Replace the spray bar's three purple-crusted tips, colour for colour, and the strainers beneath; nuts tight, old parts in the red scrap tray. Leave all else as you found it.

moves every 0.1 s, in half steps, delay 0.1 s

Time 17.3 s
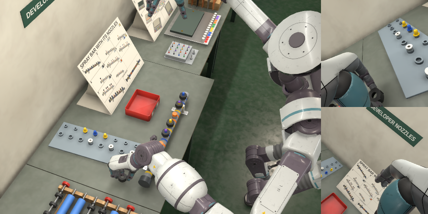C547 R517727591500600500400500509119t521486652i530630654m506630655e589739671 L478844465500600500599500484015t522467653i523419654m509444579e586791380

L496526498t500491498i501510498
Lt500497499i500503499
Lt500501500i500499500
hold
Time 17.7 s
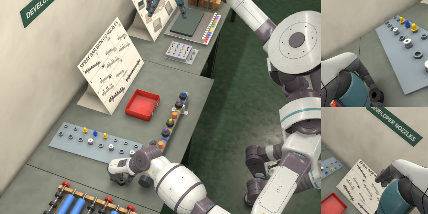C547 R517727592500600500400500509119t521486652i530630654m506630655e589739671 L477847465500600500599500483017t522469653i523418655m509444579e586792380

Lt500501500
Li500499500
Lt501503500i500497500
Lt501507500i499491500m500501504
Lt500506501i499490500m500500507
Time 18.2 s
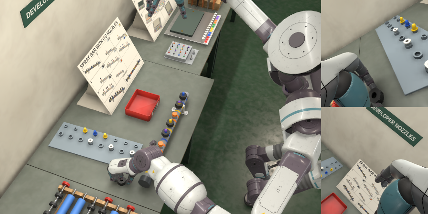C547 R517727592500600500400500509119t521486652i530630654m506630655e589739671 L477847465500600500599500483021t522471653i523416655m509444579e586792380

Lt499503500i499494500m500500507
Lt499500500i499499500m500500507
Li500501500m500501506
Lm500501505
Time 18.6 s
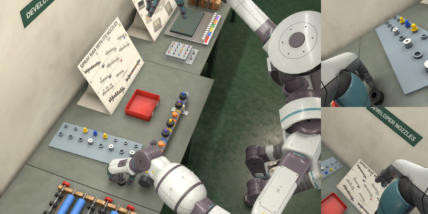C547 R517727592500600500400500509119t521486652i530630654m506630655e589739671 L477847465500600500599500483028t522475653i522408655m509445588e586792380

Lm500500503
hold
L500496500
L500476500
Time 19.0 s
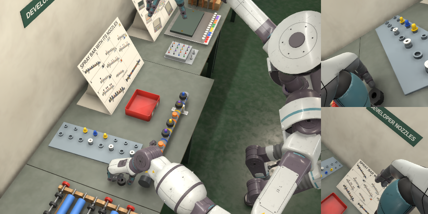C547 R517727592500600500400500509119t521486652i530630654m506630655e589739671 L477847465500600500599500483028t521475653i522408655m509445592e586792380

L500450500500502500500t500499500i500502500m500500501e500476496
L500424500500506500500t500496500i500505500
L501408502500508500500t500492500i501508500
L514404503500510500500t500490500i501510500
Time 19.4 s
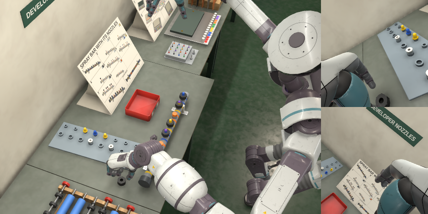C547 R517727592500600500400500509119t521486652i530630654m506630655e589739671 L477833465500600500598500480022t522471653i522413655m509446593e586787379

L530410507502510499500t500492500i501505500
L558436513502510499500t500498500i501504500e524474482
L584466520499512498500t500501500i499500500e538478474
L594488521500512500500t500499499i500504499m500500499e546486471
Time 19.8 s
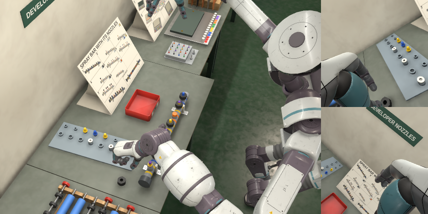C547 R517727592500600500400500509119t521486652i530630654m506630655e589738671 L489819468499600500596500472012t522465653i523419655m509445593e591781375

L589498522502510499500t500501500i500501500m499500500e543492475
L573502518501506497500
L555502512501504497500t500496499i500504499m500500499
L531504509t501490498i502510497m500501496
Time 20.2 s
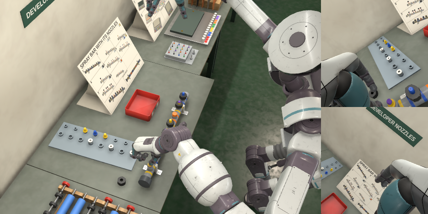C547 R517727592500600500400500509119t521486652i530630654m506630655e589739671 L505818472499600500594501467011t522465653i523421654m508445593e598780371

Lt500501501i500499501m500500501
L500502500t499503501i499496501m500500502
Lt500499500i500501500m500499500
L501504502t500500501i500498500m500500501
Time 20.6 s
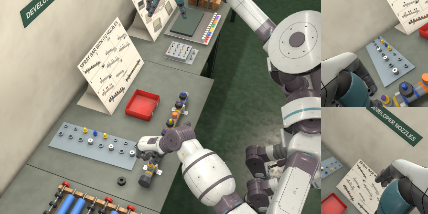C547 R517727592500600500400500509119t521486652i530630654m506630655e589739671 L506818472500600500594500467008t521463653i524423654m508446592e599780371

L503520508
L504536514m500500501
L502538511t500501500
L500528504
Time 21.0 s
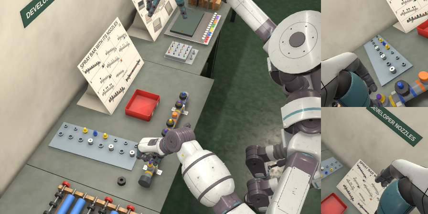C547 R517727592500600500400500509119t521486652i530630654m506630655e589739671 L507824474500600500594500467009t521463654i524421655m508446593e598782371

L501514502
hold
L500500500
Lt500497500
Lt500494500i500503501
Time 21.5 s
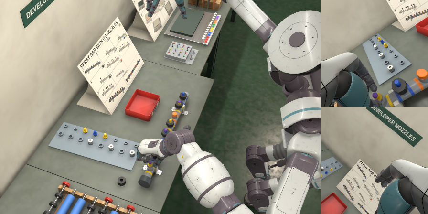C547 R517727592500600500400500509119t521486652i530630654m506630655e589738671 L507826474500600500594500467010t521463653i524421655m508445593e598783371

hold
Lt500495500i500505500
Lt500495500i501507500
Lt500495500i501507500
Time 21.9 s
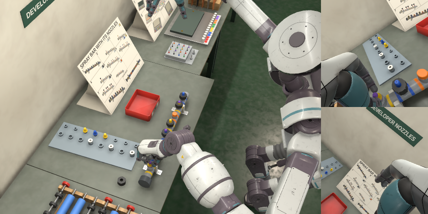C547 R517727592500600500400500509119t521486652i530630654m506630655e589739671 L507826474500600500594500467001t522457654i524425655m508445593e598783371

Lt500499499i500502499
Lt500495498i500505498m500500498
Lt501493497i501506497m500501496
Lt501493498
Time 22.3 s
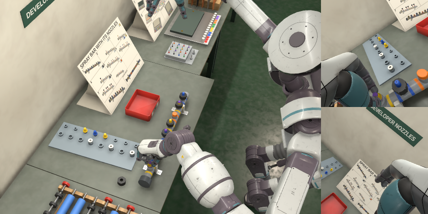C547 R517727592500600500400500509119t521486652i530630654m506630655e589739671 L507826474500600500594500467000t521456653i524427655m508445592e598783371

Lm500500496
Lm500500496
Lm500500496
Lm500500496
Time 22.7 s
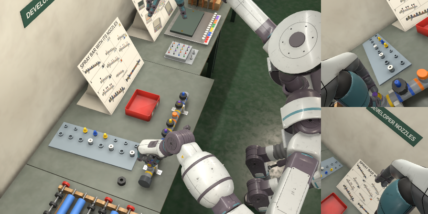C547 R517727592500600500400500509119t521486652i530630654m506630655e589739671 L507826474500600500594500467000t521456653i524427655m508446586e598783371

L500494500
L500486500m500500497
L499464506
L498448515m500499498e481484507
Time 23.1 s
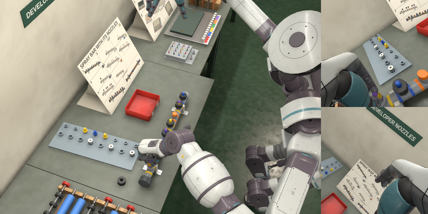C547 R517727592500600500400500509119t521486652i530630654m506630655e589739671 L507824474500600500594500467000t521456653i524427655m509446583e598782371

L494454551e451488527
L490474589e419502549
L487490610e406510562
L486498616e405512570
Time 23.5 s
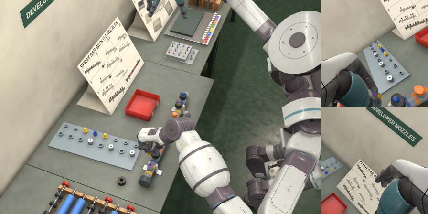C547 R517727591500600500400500509119t521486652i530630654m506630655e589739671 L505816487500600501594500467000t521456653i524427655m509445581e583782380

L487500615e407510578
L487500615e410508583
L487498615e415506587
L487500615e422506587
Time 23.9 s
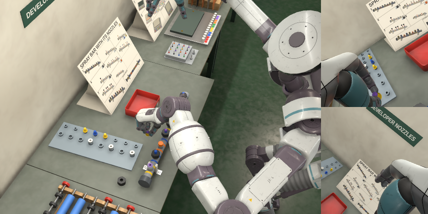C547 R517727591500600500400500509119t521486652i530630654m506630655e589739671 L502816511501600500594500467000t521456653i524427655m509445581e564783398

L489500613e427504594
L489500613e432502595
L487500615e437502599
L487500615501502502500e444500602
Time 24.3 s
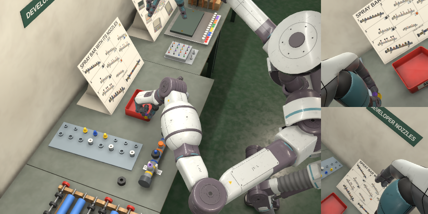C547 R517727592500600500400500509119t521486652i530630654m506630655e589739671 L500816536501600500594499467000t521456653i524427655m509445581e549784418

L488500612e451500602
L488500612e456500606
L489502613e460496606
L488508612e466498604
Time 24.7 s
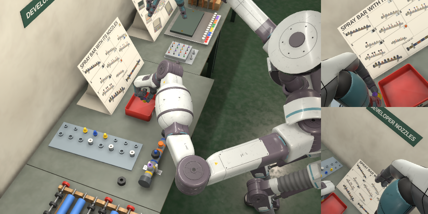C547 R517727592500600500400500509119t521486652i530630654m506630655e589739671 L497816560501600500594499466000t521456653i524427655m509445581e539783441

L488530597e477512590
L491552576e487526570
L494562546e495532541
L495556522501500502500e500530519
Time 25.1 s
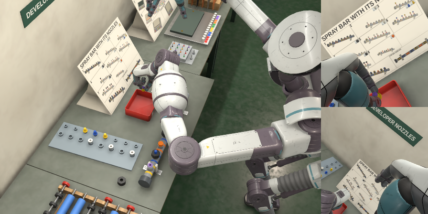C547 R517727592500600500400500509119t521486652i530630654m506630655e589739671 L495823579501600500594499466000t521456653i524427655m509445581e536787457

L499536506e502520503
L500512500t502494499
hold
hold
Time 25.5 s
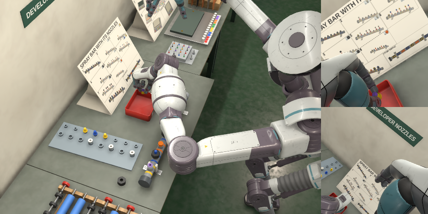C547 R517727591500600500400500509119t521486652i530630654m506630655e589739671 L495829581500600500594500466000t522456653i524427655m509445581e536789457

L500524500
L498546501
L499556498
L499550498
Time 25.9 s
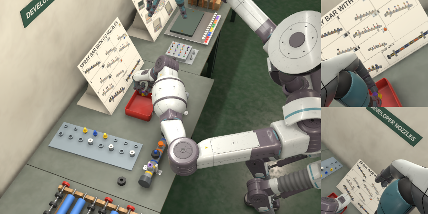C547 R517727592500600500400500509119t521486652i530630654m506630655e589739671 L495835581500600500594500466000t522456653i524427655m509445581e537794457

L500542500e503518498
L500530500t501495499i500504499e502508499
L500514500t500498500i500501500
Lt500501500i500499500
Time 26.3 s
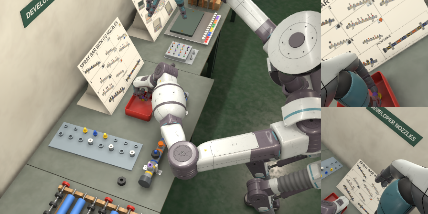C547 R517727592500600500400500509119t521486652i530630654m506630655e589739671 L495843581500600500594500466000t522456654i524427655m509445581e538797457

hold
Lt500501500
Lt500501500i500499500
Lt500503500i499497500
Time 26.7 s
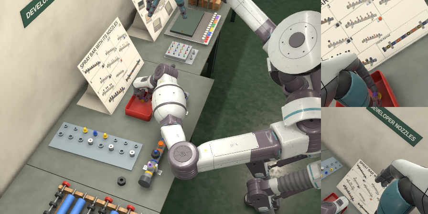C547 R517727592500600500400500509119t521486652i530630654m506630655e589739671 L495843581500600500594500466002t522458654i524426655m509445581e538797457

Lt500504500i499496500
Lt500504500m500500503
Li500499500m500499504
Lm500501508
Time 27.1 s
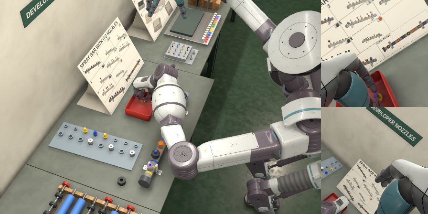C547 R517727592500600500400500509119t521486652i530630654m506630655e589739671 L495843581500600500594500466008t521462654i523422655m509445583e538797457

Lm500501507
hold
Lm500500503
Lm500500503
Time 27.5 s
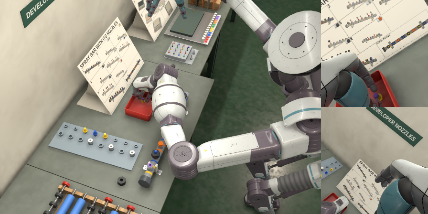C547 R517727592500600500400500509119t521486652i530630654m506630655e589739671 L495843581500600500594500466008t521462654i524422655m509446591e538797457

L500496500t500501500i500499500
L500474500t500504500i499496500
L500446500500504500500t500508500i499492500
L500420500500512500500t500510500i499490500
L505406497500520500500t500509500i499491500e494448487
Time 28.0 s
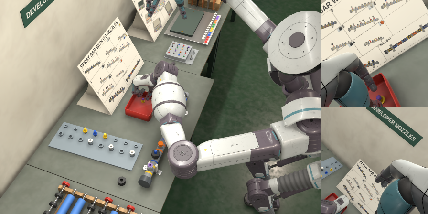C547 R517727592500600500400500509119t521486652i530630654m506630655e589739671 L495836581500600500593500464016t521468654i523416655m509446593e537792456

L527410487500524500500e499448472
L552424474500524500500e505464459
L575456462499524498500e511484443
L590484455499524498500e517498433
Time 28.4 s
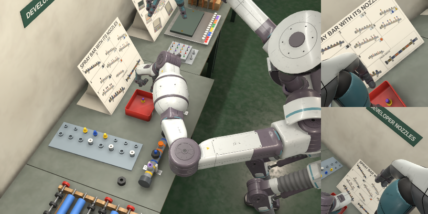C547 R517727592500600500400500509119t521486652i530630654m506630655e589739671 L502818577499600500586501449026t521474654i522409655m509446593e538784448

L595500452499526498500e521506432
L597504451501526497500e524508433
L594504455501524497500e524506437
L589504458499522498500
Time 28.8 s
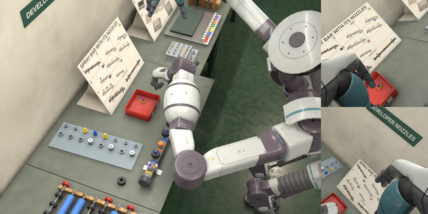C547 R517727592500600500400500509119t521486652i530630654m506630655e589739671 L522818567499600501575501434027t521475654i522409655m509446593e542786433

L572502464498516497500
L556504472498510497500
L531504485
L511504495501502497500
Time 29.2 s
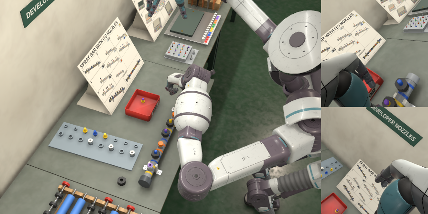C547 R517727591500600500400500509119t521486652i530630654m506630655e589739671 L536818560499600500567501426027t521475654i522409655m509446593e545787427

L500502500
hold
L502504503
L515528519
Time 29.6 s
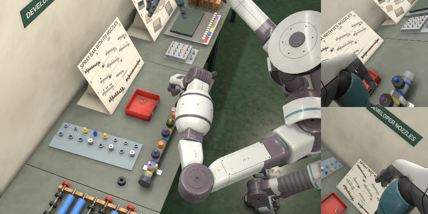C547 R517727592500600500400500509119t521486652i530630654m506630655e589739671 L537818560500600500567500426027t521475654i522409655m509446593e546787427

L523552533e489522535
L517556527497500499500
L505542511
L489522505
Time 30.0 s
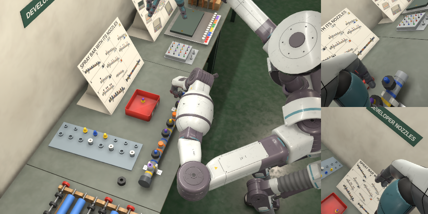C547 R517727592500600500400500509119t521486652i530630654m506630655e589739671 L540827565501600499567499426027t521475654i522409655m509446593e544792432

L479506508
L480500524
L483500537t499498499
L475500535t499493499
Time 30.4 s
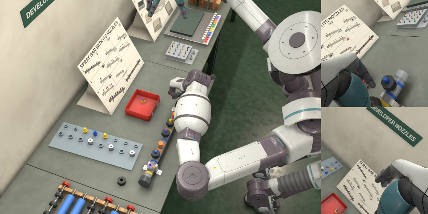C547 R517727591500600500400500509119t521486652i530630654m506630655e589739671 L537829568501600499567499426035t523483654i522409655m509446593e543793436

L464498525t498489499
L458498505t494488498
L460498485t492492498e505492482
L468498468t490497499e511492465
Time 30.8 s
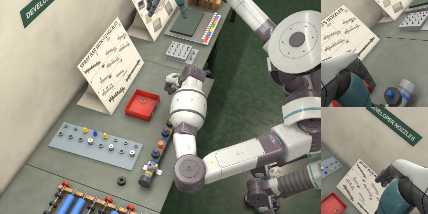C547 R517727592500600500400500509119t521486652i530630654m506630655e589739671 L531829572501600499567499426023t527471653i522409655m509446593e542792438

L484500460t491502500e515496457
L506502461t494506501
L524502466t497509501
L536500482t500510502
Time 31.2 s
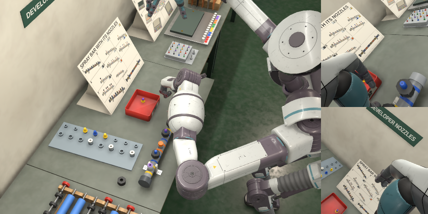C547 R517727591500600500400500509119t521486652i530630654m506630655e589739671 L529829565500600499567499426018t516466651i522409655m509446593e545792430

L541500498t503511502
L538500519t507509502
L529500534t510504501
L510498541t512498501
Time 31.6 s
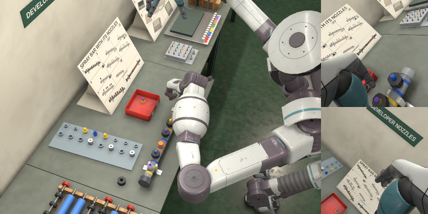C547 R517727591500600500400500509119t521486652i530630654m506630655e589739671 L536829565500600499567499426036t513484653i522409655m509446593e544793432

L491498541t510492500e483494537
L472500530t506487500e488492526
L462500515t501485499
L459498495t496486499
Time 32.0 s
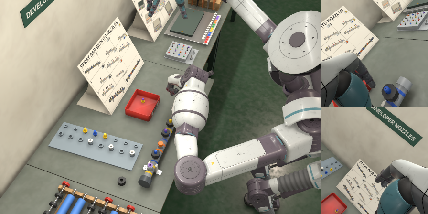C547 R517727592500600500400500509119t521486652i530630654m506630655e589739671 L534828572501600499567499426032t529480654i522409655m509446593e541792439

L464498478t493491499
L479498463t491497499
L497500457t491502500
L516502462t492508501
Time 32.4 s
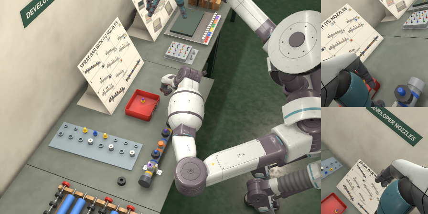C547 R517727592500600500400500509119t521486652i530630654m506630655e589739671 L528828568501600499567499426015t524463651i522409655m509446593e544792433

L532502472t495512502
L540502492t499515502e504498488
L542502511t504515502e495496508
L535500530t509510502
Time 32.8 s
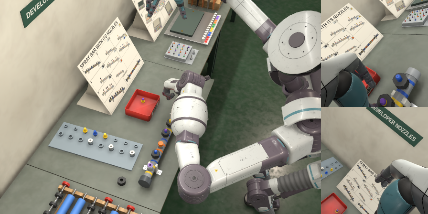C547 R516727591500600500400500509119t521486652i530630654m506630655e589739671 L533828563500600500567499426027t511475652i522409655m509446593e545792430

L520500539t512503502
L498500542t511496501
L480500536t507490500
L465498520t503487499
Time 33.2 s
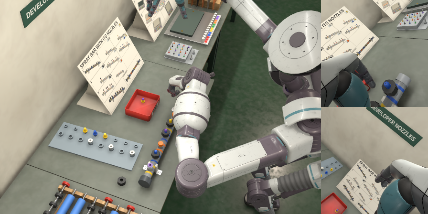C547 R517727592500600500400500509119t521486652i530630654m506630655e589739671 L536828570501600499567499426040t525488654i522409655m509446593e542792438

L459498502t498486499
L463498483t495490499
L470500467t491494499e511494465
L488500458t489500500e515494457
